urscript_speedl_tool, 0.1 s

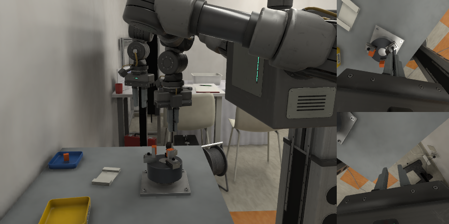R -113 255 1129, 0 100 0, -89 0 46, 26. L 13 279 891, 0 100 1, 96 0 28, 4. Base. Camera 457, 0 25 97, 100 0 0

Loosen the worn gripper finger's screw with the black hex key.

speedl(in_tool([0.000, 0.000, 0.000, 0.00, 0.00, 0.00]), a=5) # right
rq_move(194) # right
speedl(in_tool([-0.002, -0.010, 0.002, -0.02, 0.00, 2.24]), a=5) # left
rq_move(255) # left
set_base([0.000, 0.000, 0.00])
